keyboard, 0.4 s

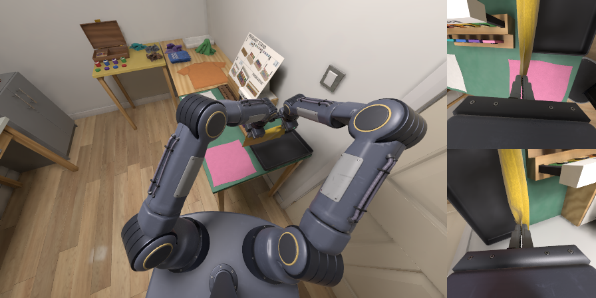R 326 591 565, 18 92 36, -29 -30 91, 3. L 135 591 503, -10 96 26, 29 28 -92, 3. Base. Head 5 55. Camera 758, 0 82 57, 100 0 0

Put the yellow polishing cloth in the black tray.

R> d39 f4 w32 i2 q1 l1 z3 L> d42 f5 w24 i2 q2 z3
